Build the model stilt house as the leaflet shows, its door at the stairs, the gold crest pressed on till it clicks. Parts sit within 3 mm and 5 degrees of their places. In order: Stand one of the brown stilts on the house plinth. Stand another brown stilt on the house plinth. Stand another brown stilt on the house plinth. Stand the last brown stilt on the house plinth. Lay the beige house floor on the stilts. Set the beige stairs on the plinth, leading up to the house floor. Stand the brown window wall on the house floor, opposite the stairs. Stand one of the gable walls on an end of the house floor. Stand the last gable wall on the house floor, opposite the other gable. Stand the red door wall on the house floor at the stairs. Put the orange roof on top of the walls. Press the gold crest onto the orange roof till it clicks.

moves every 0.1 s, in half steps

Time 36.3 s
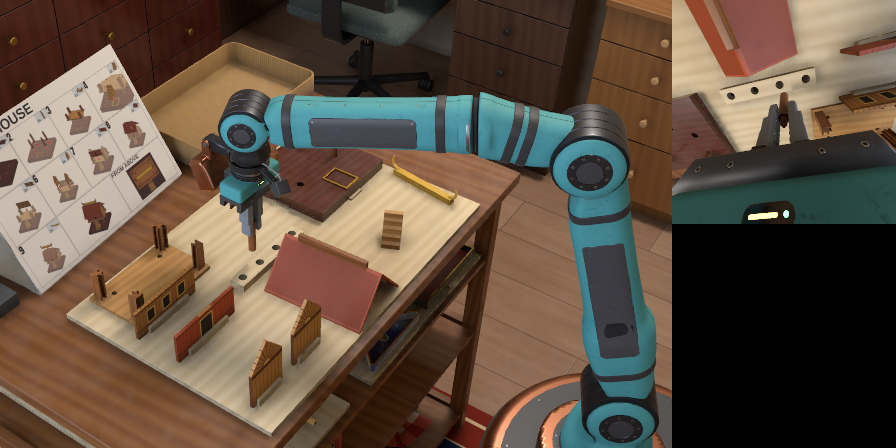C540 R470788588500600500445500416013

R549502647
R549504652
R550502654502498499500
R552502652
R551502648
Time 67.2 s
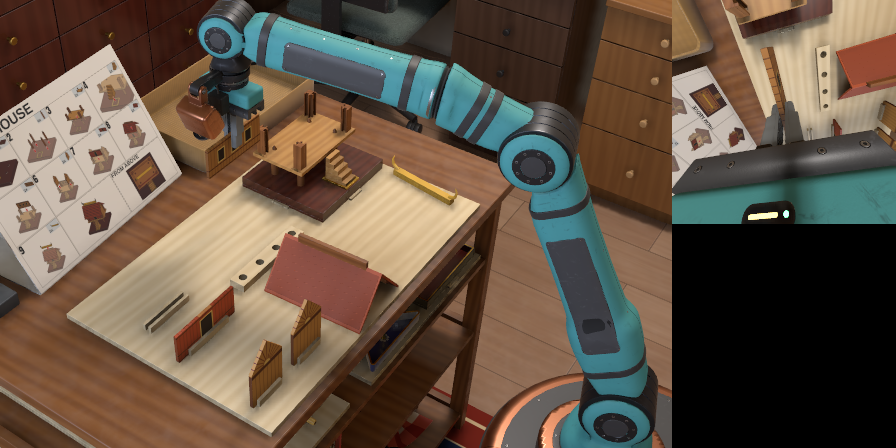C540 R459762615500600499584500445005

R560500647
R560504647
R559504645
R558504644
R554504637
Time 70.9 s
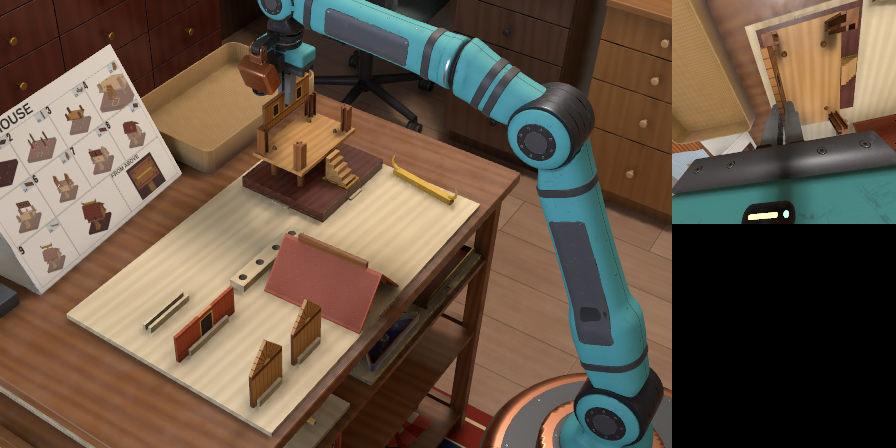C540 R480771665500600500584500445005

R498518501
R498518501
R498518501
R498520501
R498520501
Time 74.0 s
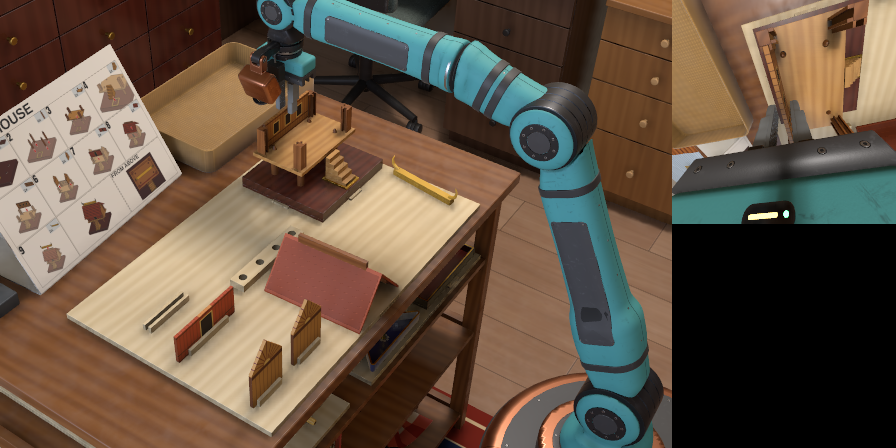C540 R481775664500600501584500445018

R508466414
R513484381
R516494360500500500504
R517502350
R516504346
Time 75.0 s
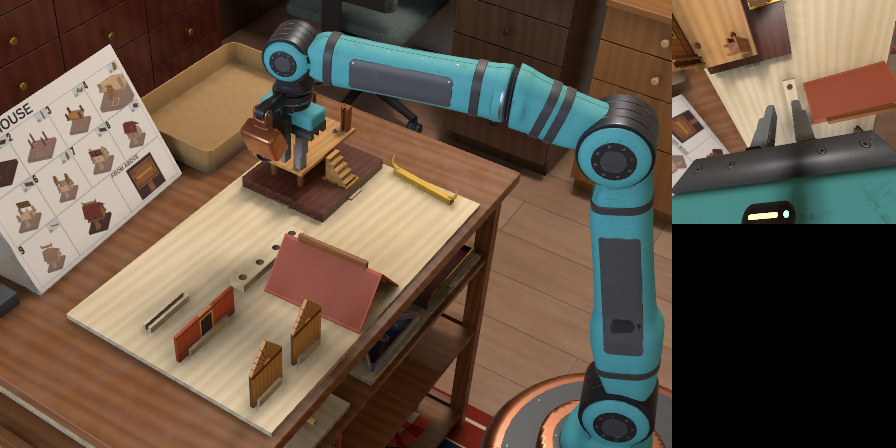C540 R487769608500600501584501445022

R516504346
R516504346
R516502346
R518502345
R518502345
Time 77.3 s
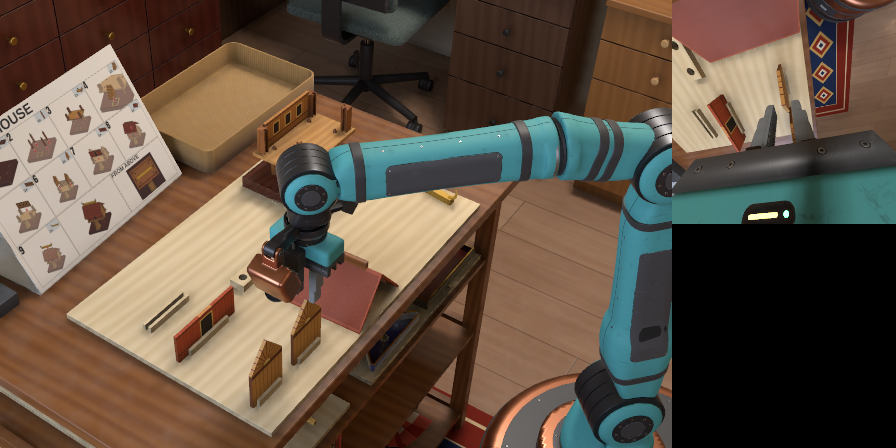C540 R496777534500600500584500445022

hold
hold
R498518504
R497536502
R497552502
R497554502
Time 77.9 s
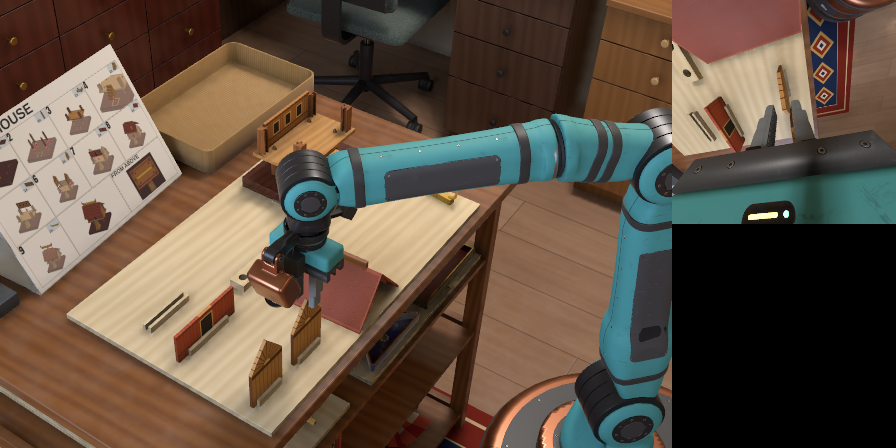C540 R495781534500600500584500445022

R499546503
R499536503
R499524503
R499516503
hold
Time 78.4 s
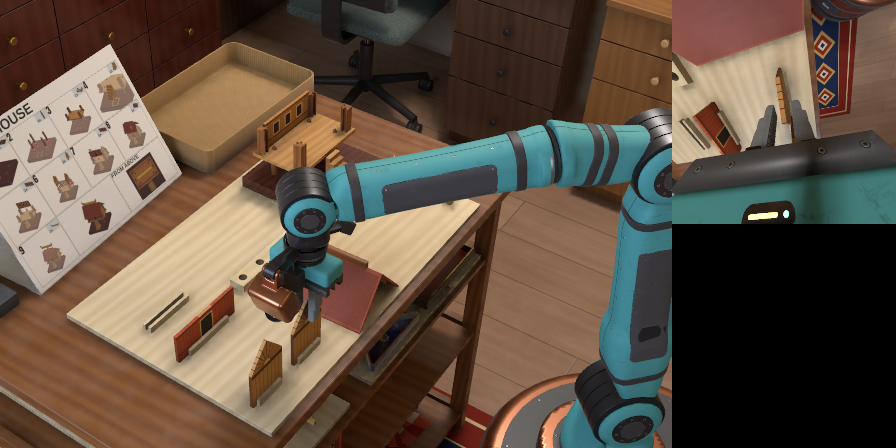C540 R495788534500600500584500445022

hold
hold
R499502503500500500478
hold
hold
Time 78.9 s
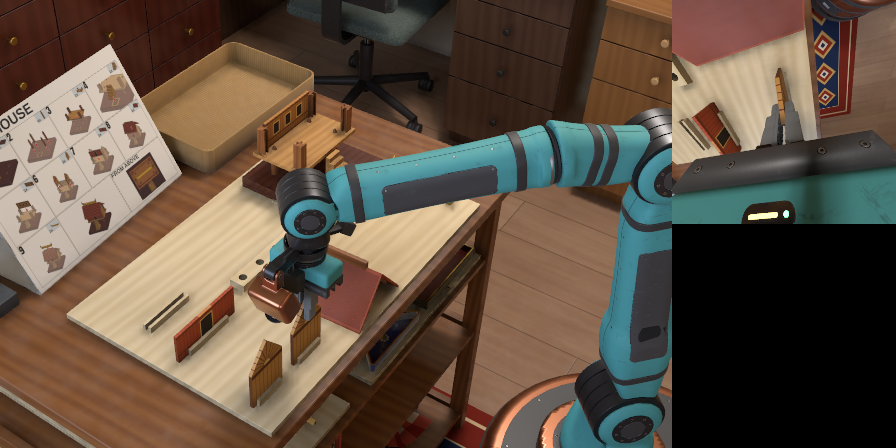C540 R495788534500600500584500445006

hold
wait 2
R499484503
R498464508498502501500
R500428526498508501500
R501402552500516500500
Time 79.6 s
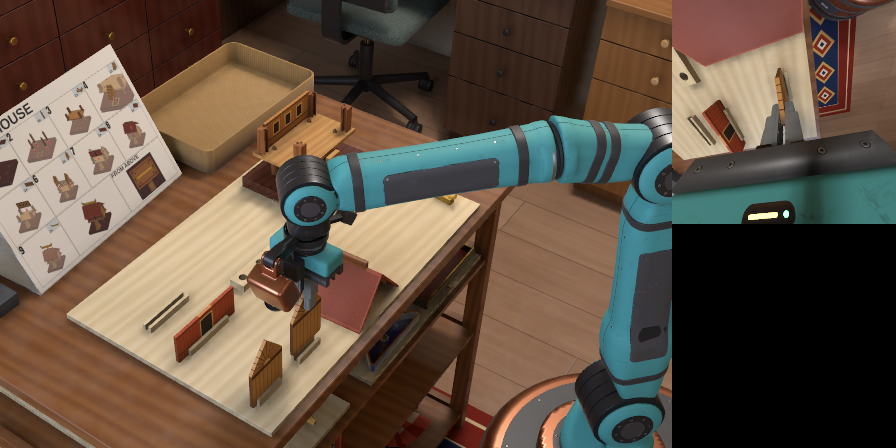C540 R495781536500600500582500443005

R504388584500526500500
R504386610500534500500
R504390628500540500500
R505396638500542500500
R504408646501544499500
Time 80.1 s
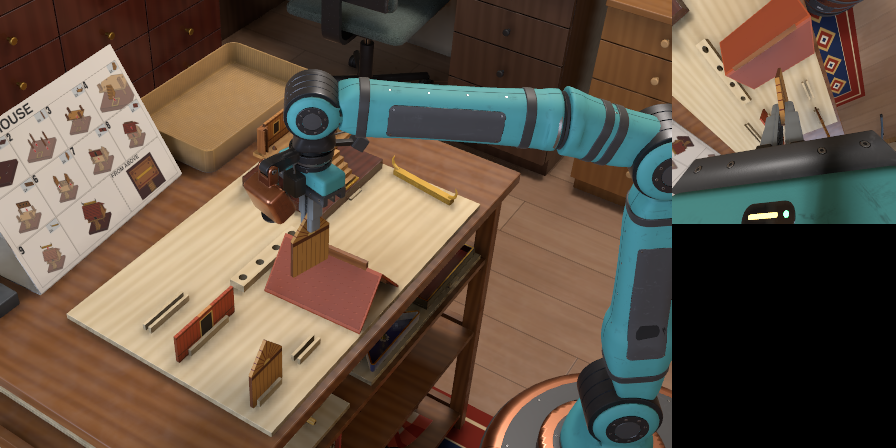C540 R496758559499600499566500424005

R505422651501546499500
R505444659501550498500
R506466661501550498500
R505484665501552498500
R506496665503552499500
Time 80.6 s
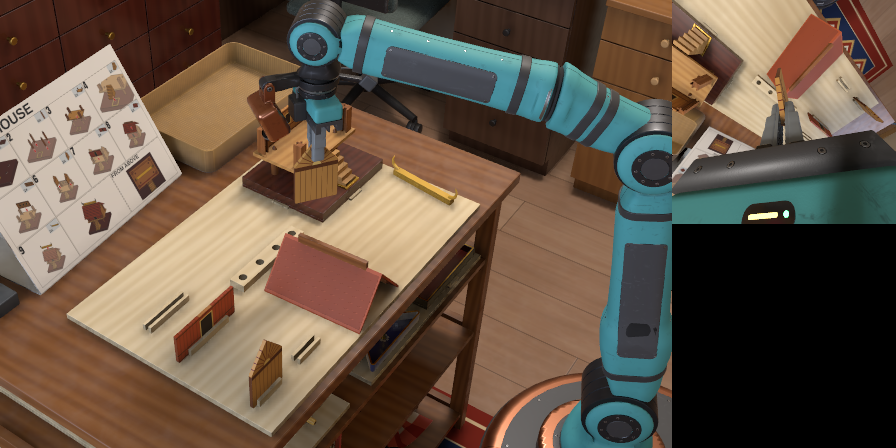C540 R498747591500600499535499406005

R506502665503552499500
R506506664502550501500
R506506664502550500500
R505506665500550500500
R505506665500552498500
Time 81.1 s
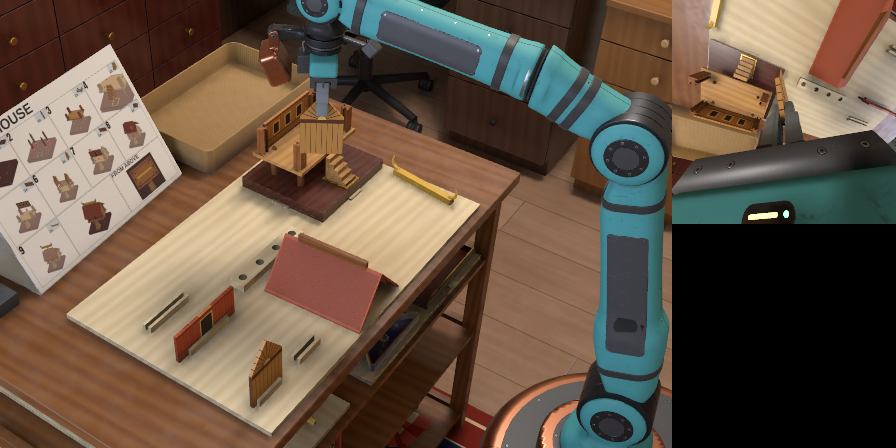C540 R499747621499600499503499400005

R505506666500552498500
R503506664502552498500
R504506665502552500500
R503506660502550500500
R505506654502548499500
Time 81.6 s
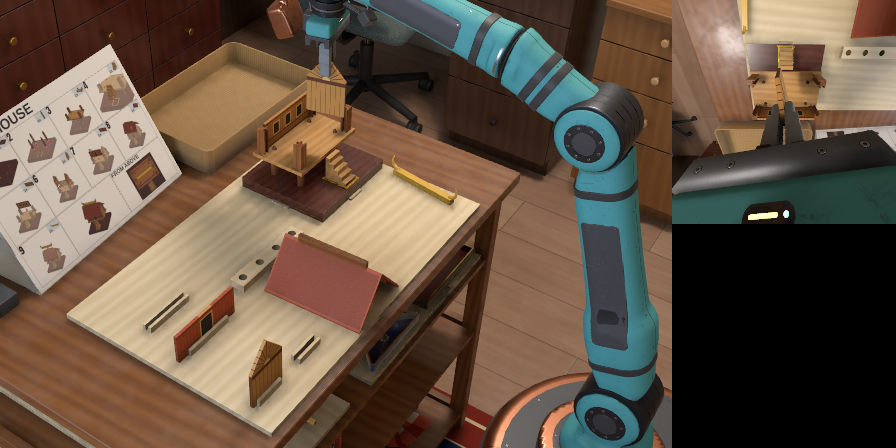C540 R500747654499600499467499406005

R504510632502542499500
R503514608502534499500
R500522574502522499500
R498528545502514499500
R498528523
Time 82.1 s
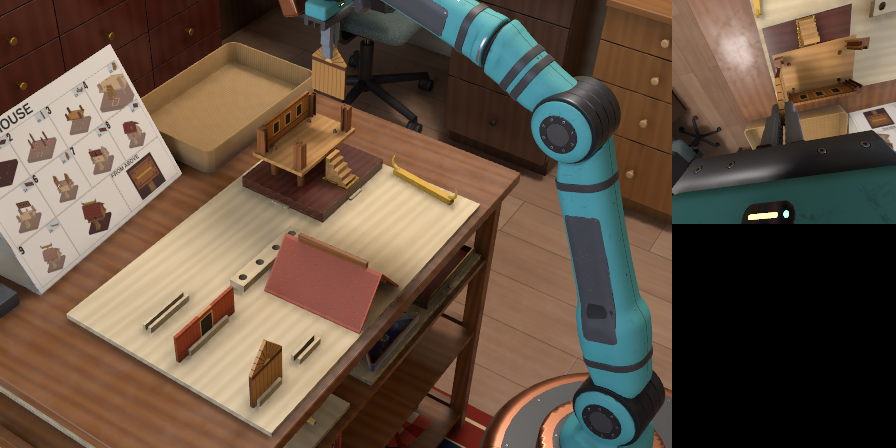C540 R501750675500600500446500416005

R498520508
hold
R497508499
hold
hold
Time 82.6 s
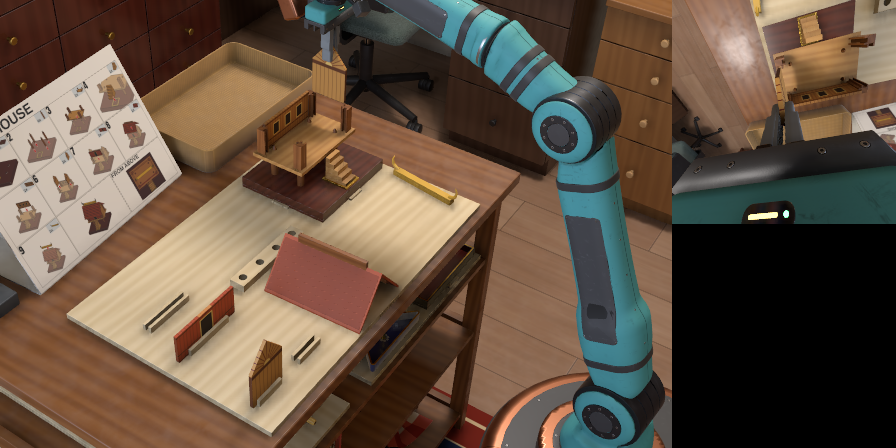C540 R501752676500600500445500416005

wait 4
R497504499
hold
hold
R496506501
R496508501499500498500
R497512499
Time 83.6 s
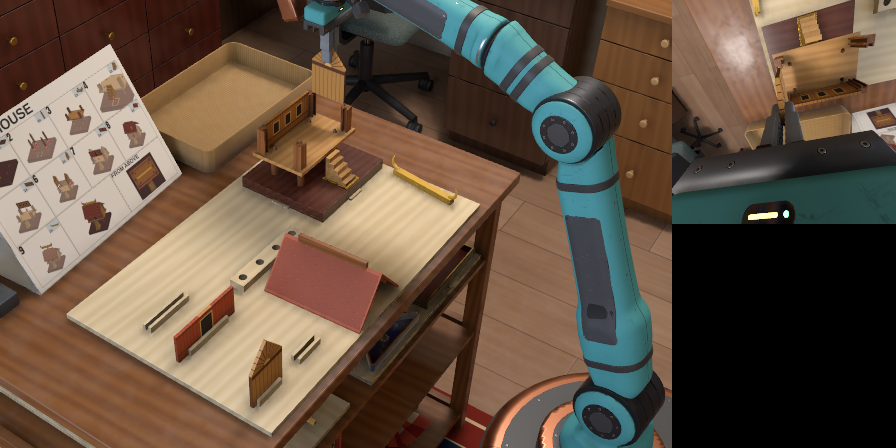C540 R501752676500600500445500416005

R498516501
R498516501
R498518501
R498518501
R498520501
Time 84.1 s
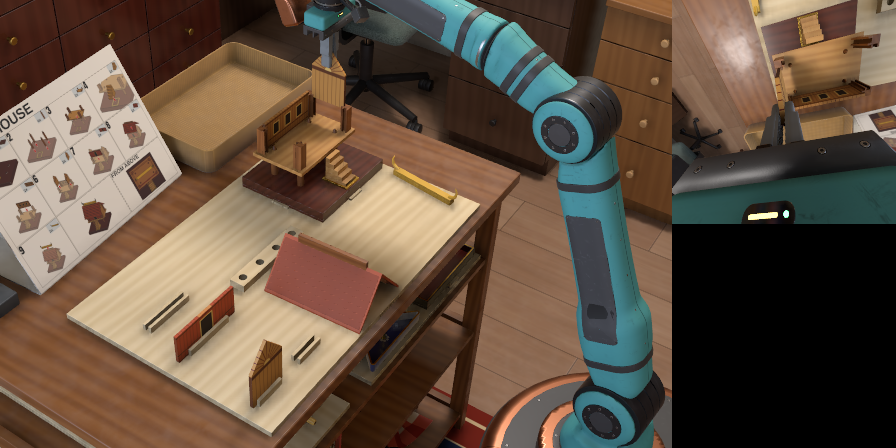C540 R501755676500600500445500416005

R498518501
R497518499
R497518499
R497518499
R498518501
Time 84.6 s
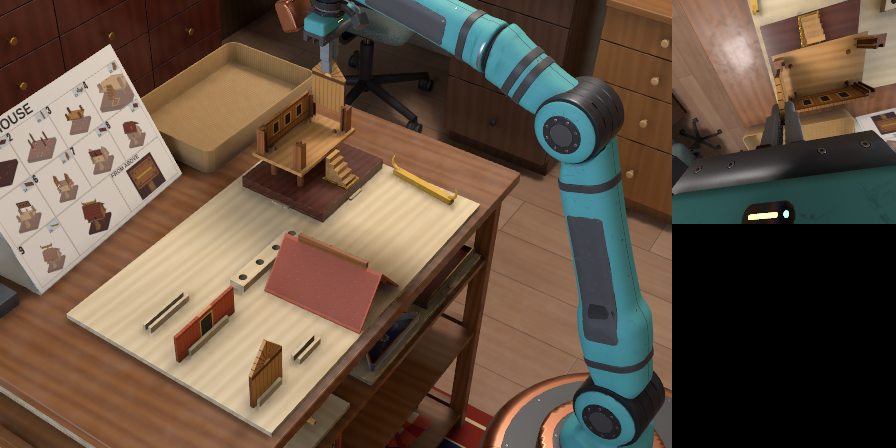C540 R501758675500600500445500416005

R497518502
R498518501
R498518501
R498518501
R498518501
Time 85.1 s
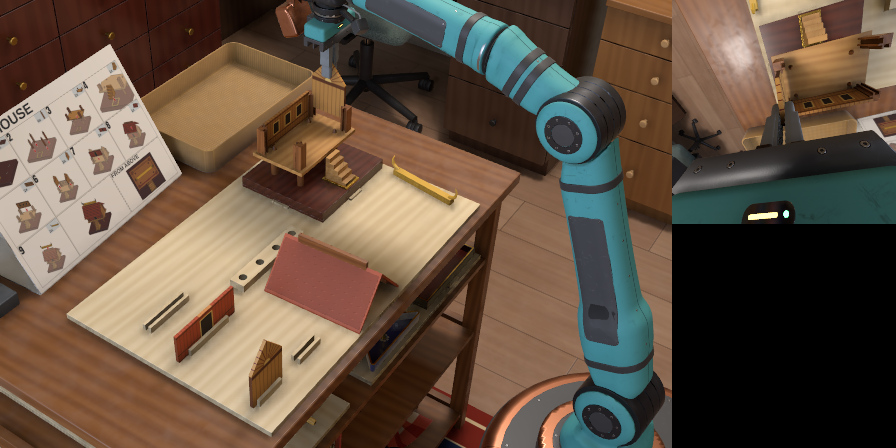C540 R501761675500600500445500416005

R497520502
R498518501
R497518499
R497518499
R497518499
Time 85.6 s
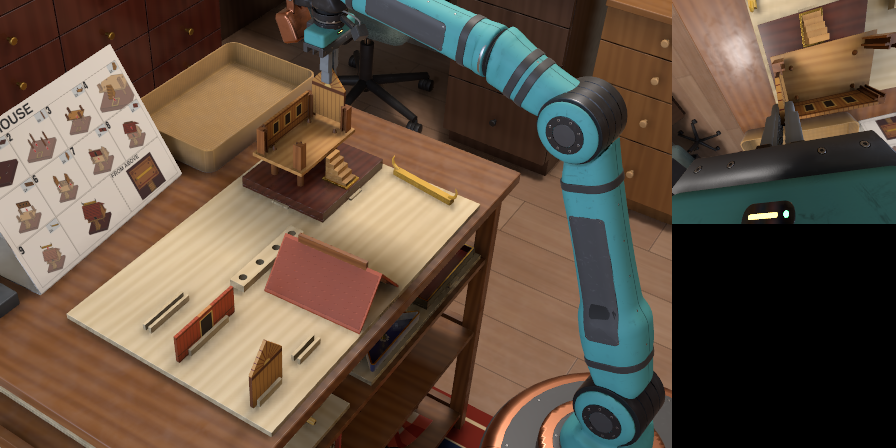C540 R501764675500600500445500416005

R498518501
R498518501
R498518501
R497516502
hold
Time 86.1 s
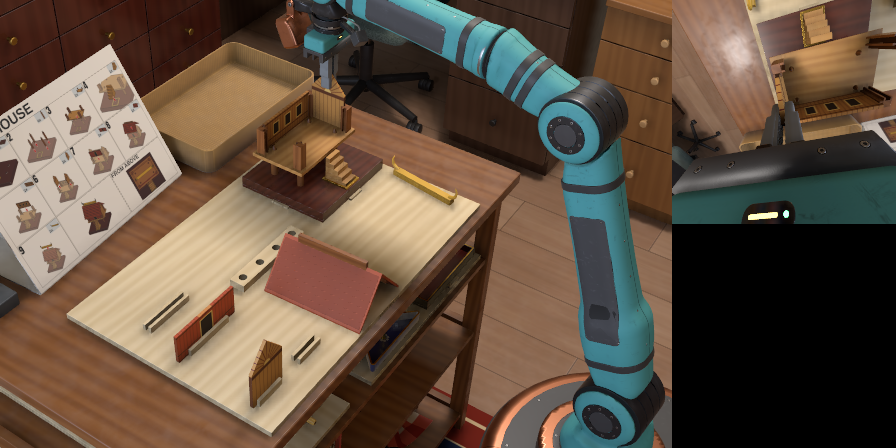C540 R501767676500600500445500416005

hold
hold
R498506501500500500513
hold
hold
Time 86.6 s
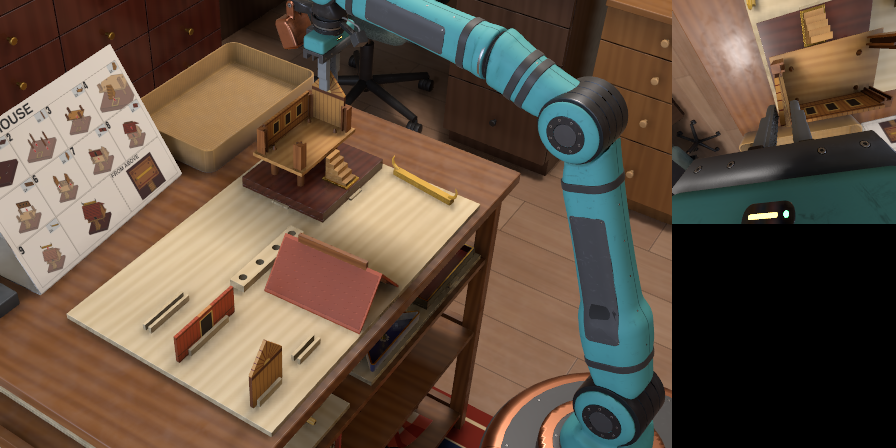C540 R501768676500600500445500416018

R497492499
R497476499
R497454499
R497436499
R496432486500504500500
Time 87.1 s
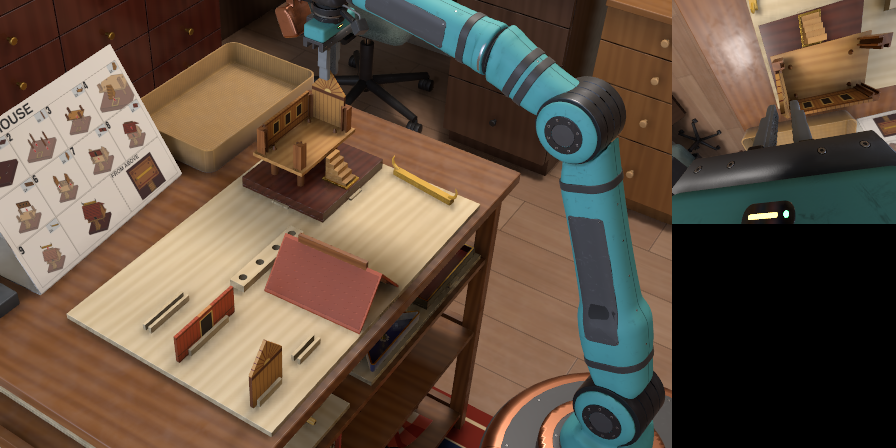C540 R501760675500600500445500416018

R494440466500510500500
R491458432500518500500
R486476398500528500504
R480490371499534498500
R479498354499540498500
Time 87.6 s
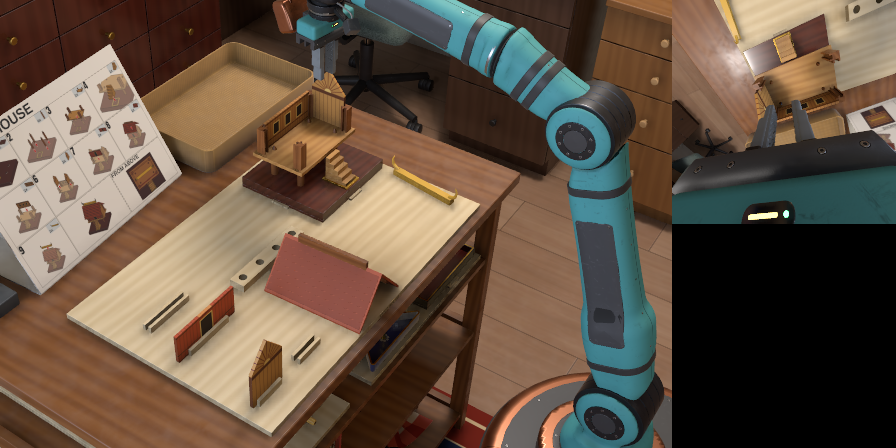C540 R499752658500600500432500427022

R479502348500542500500
R477504346499542501500
R479504347499542501500
R478504347499542502500
R478502346500542500500
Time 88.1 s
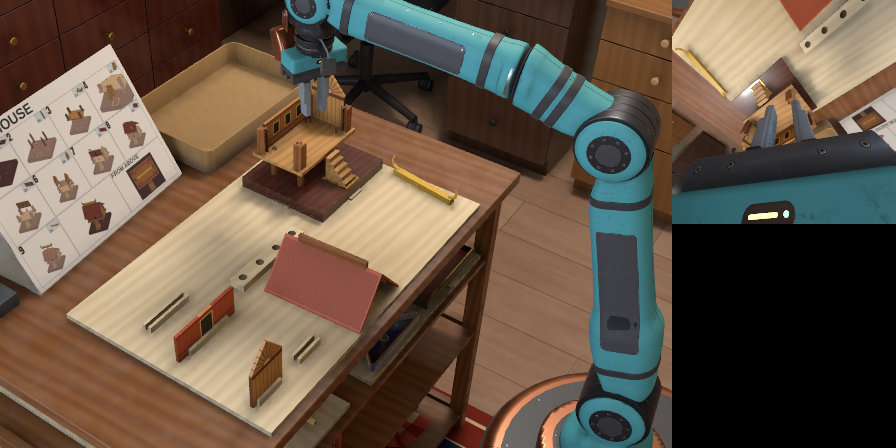C540 R495752629500600500415500448022

R478504344498542499500
R478504346498542499500
R478504345497542501500
R479502347497542501500
R479502347497542501500
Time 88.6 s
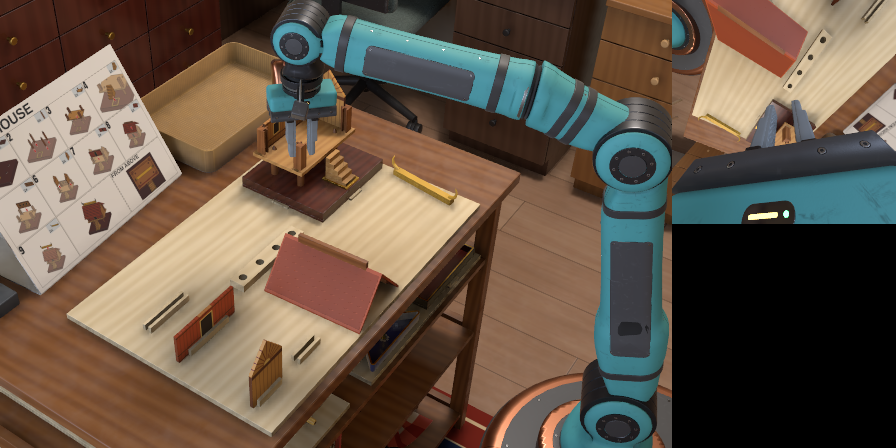C540 R491752593500600500402500479022

R478502346498544500500
R477502347498544500500
R478502346498542500500
R478502347498542500500
R479506346498542500500
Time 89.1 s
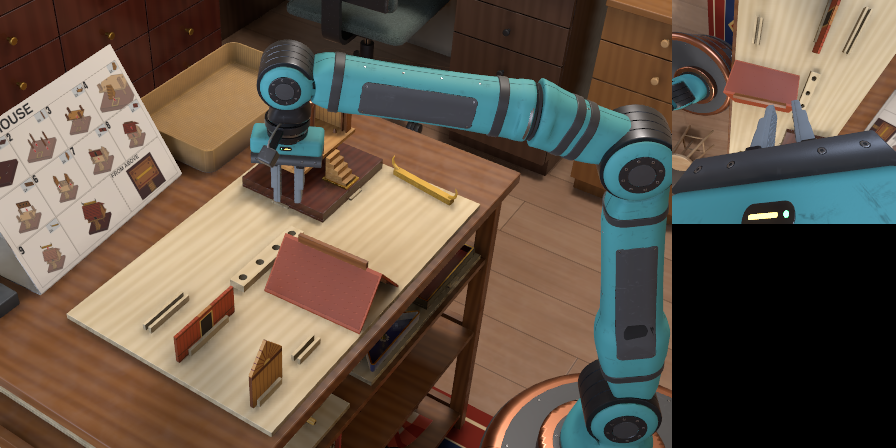C540 R486752561500600500400500510022

R478510347498542500500
R478524348498542500500
R479544349498542500500
R479568355498540500500
R481586363498538501500
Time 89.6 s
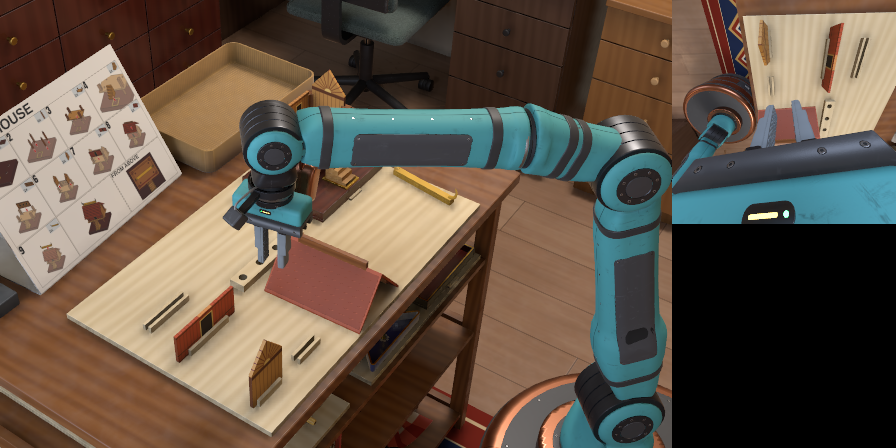C540 R482759529499600501408499539022

R483594380497534499500
R485594399497528499500
R487580428497520499500
R490558455500512500500
R496536479500506500500
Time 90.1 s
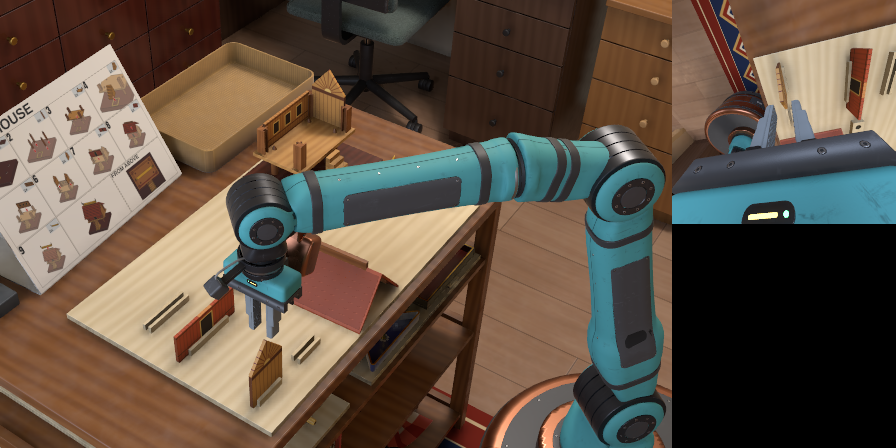C540 R480775512500600500415500553022

R497522492
hold
hold
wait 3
R499502506
hold
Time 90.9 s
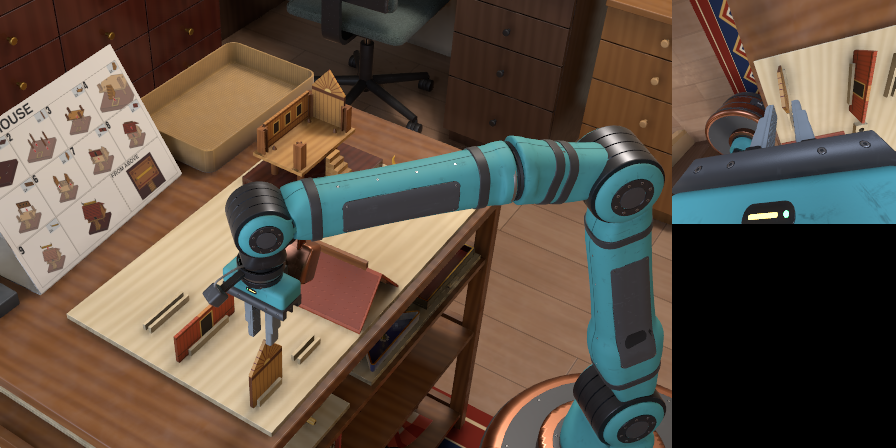C540 R480777511500600500416500554022

hold
R500502504
hold
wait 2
R499518503498502501500
R502534503
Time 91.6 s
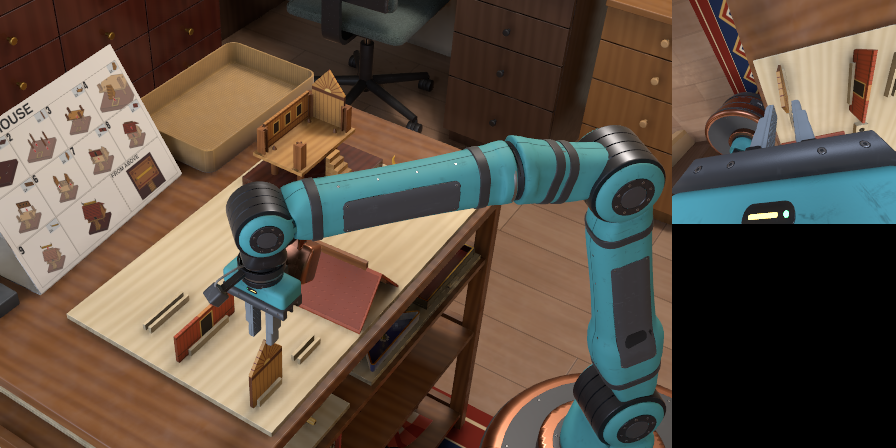C540 R480778511500600500416500555022

R502550503
R502552503
R499546503
R499534503
R499522503
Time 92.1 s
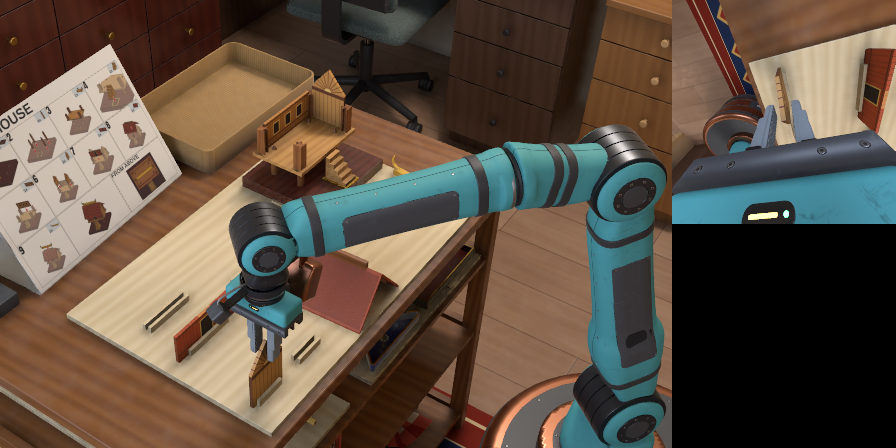C540 R480787511499600500416500555022

R499514503
hold
hold
hold
R499502503500500500478
hold
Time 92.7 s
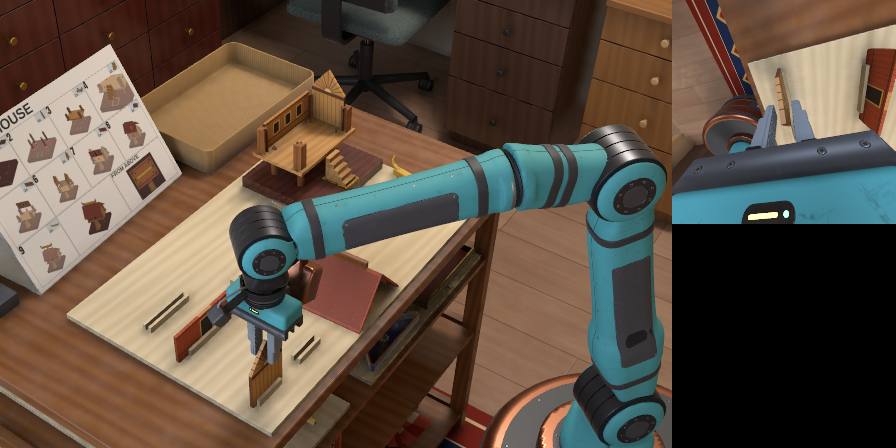C540 R480788511499600500416500555015

hold
hold
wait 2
R499486503
R498466508499498498500
R499442527499492498500
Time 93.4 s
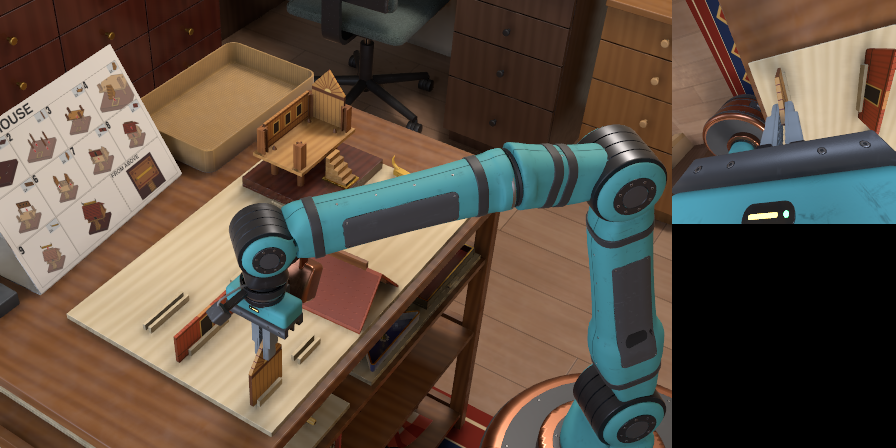C540 R480786511499600500416500555005

R499424553500484500500
R499418591500470500500
R499414622500460500500
R496416643500452500500
R496418652502448499500
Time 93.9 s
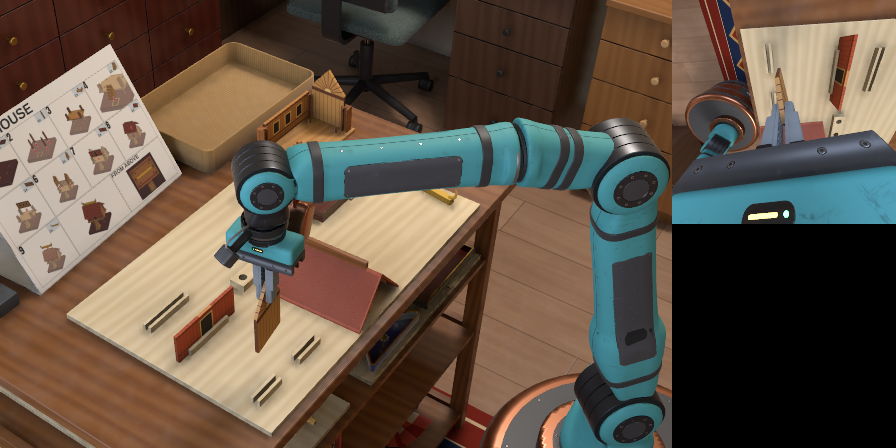C540 R480769529500600499407500536005

R497418653502448499500
R497420656502448499500
R498422658502448500500
R497428660502446500500
R497446663502444500500
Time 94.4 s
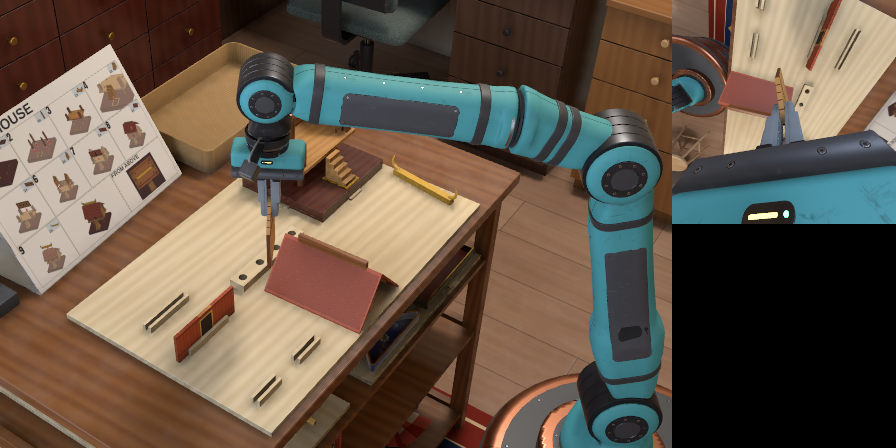C540 R480754557500600499400500503005

R496466664500444500500
R497484666500444500500
R498496666500444500500
R496500666502444500500
R498504666502444501500
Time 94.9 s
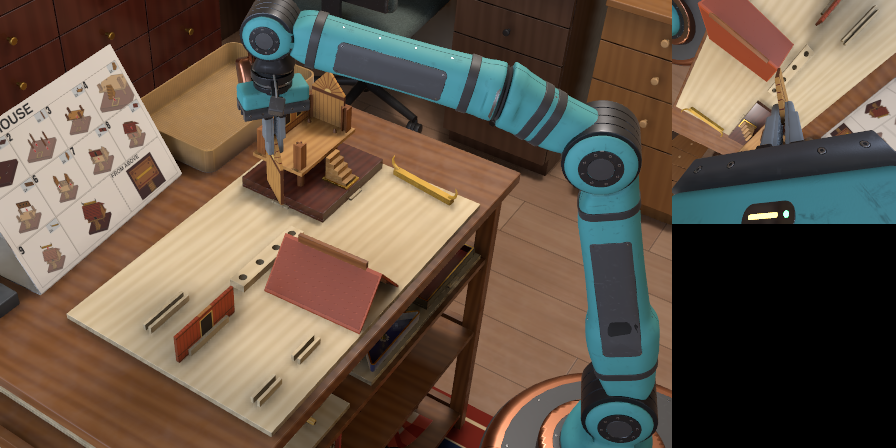C540 R480747590500600499407500464005

R497504667502444501500
R498504665500444500500
R497506660500446500500
R496506653501448498500
R495508631503456500500
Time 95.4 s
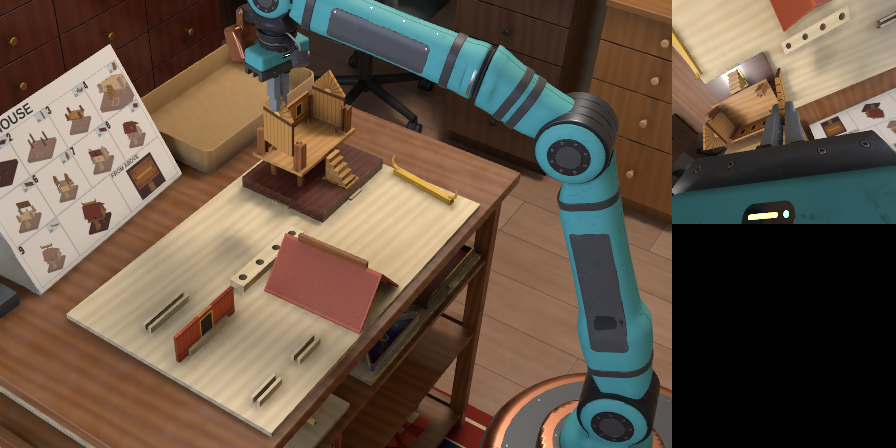C540 R479747627500600499431500428005

R498510605503464500500
R498520567500476500500
R500526540500486500500
R498526518
R498520508
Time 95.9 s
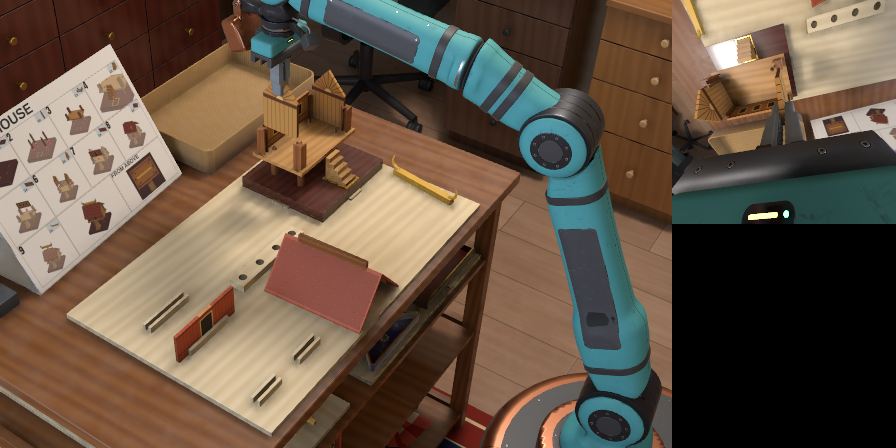C540 R479751641500600500445500417005

R497512502
hold
R498506501
hold
hold
hold
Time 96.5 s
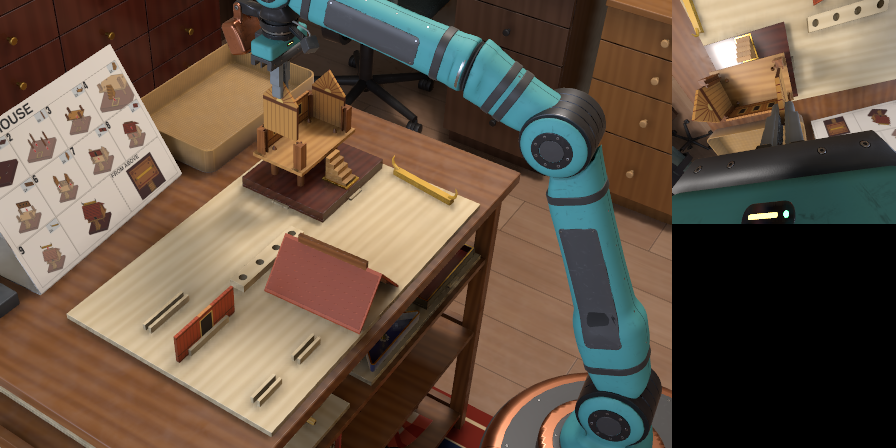C540 R479752641500600500445500417005

hold
hold
R498504501
R497506499
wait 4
R498504504
hold
R496508505
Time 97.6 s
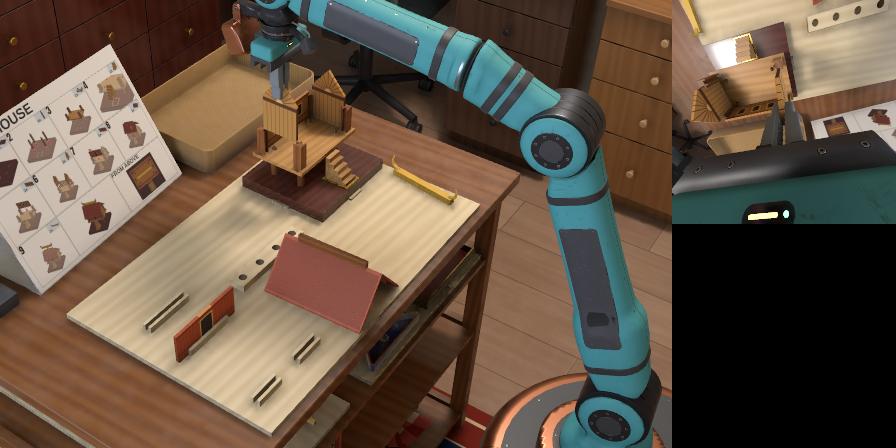C540 R479752641500600500445500417005

R498512504
R497516502
R498518501
R498518501
R498518501
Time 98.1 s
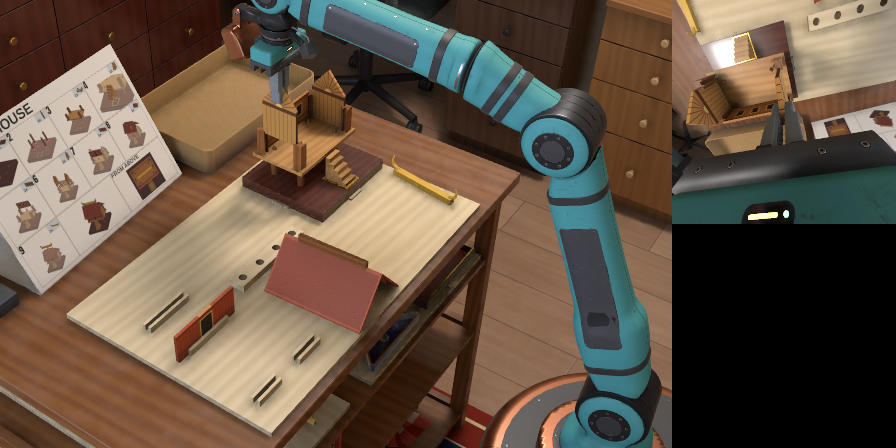C540 R479755641500600500445500417005

R499518503
R499518503
R499518503
R498518501
R498518501
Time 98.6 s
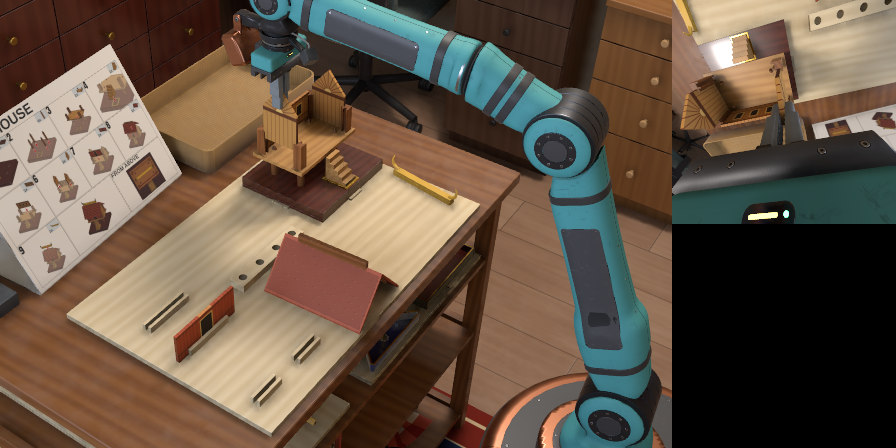C540 R479758642500600500445500417005

R498518501
R498518501
R498518501
R498518501
R497518502
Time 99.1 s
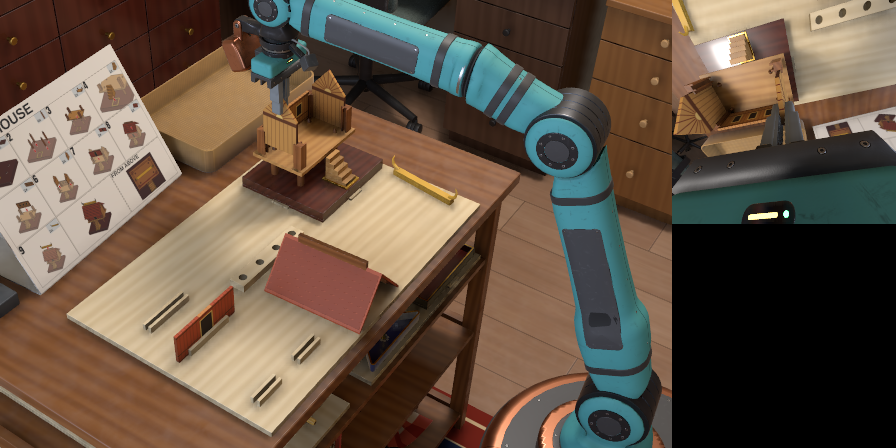C540 R479761641500600500445500417005

R497518502
R498518504
R499518503
R499518503
R498518501
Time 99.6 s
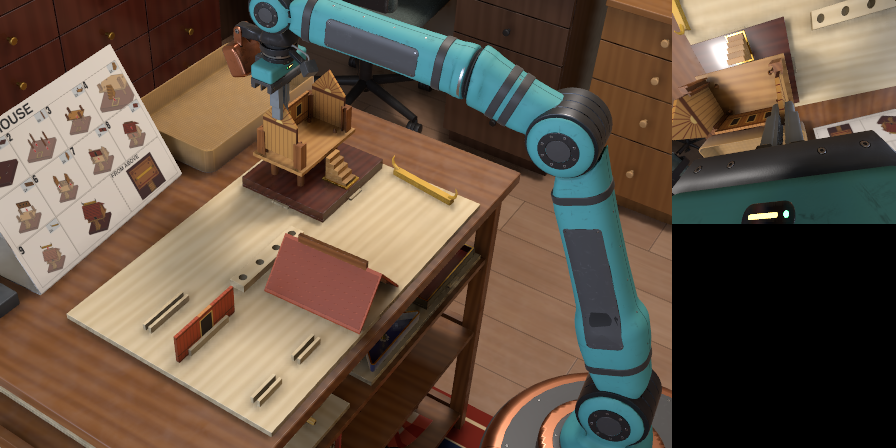C540 R479764642500600500445500417005

R498518501
R498520501
R498518501
R498516501
hold
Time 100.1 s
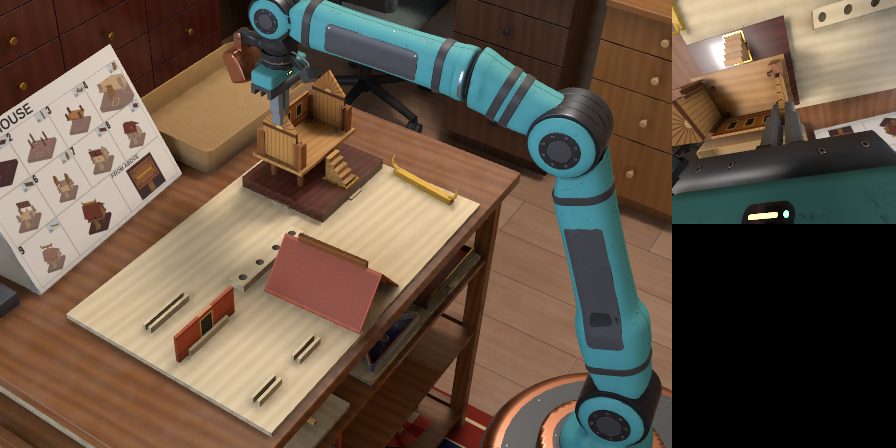C540 R479767641500600500445500417005

hold
hold
R499504503500500500513
hold
hold
R498504501
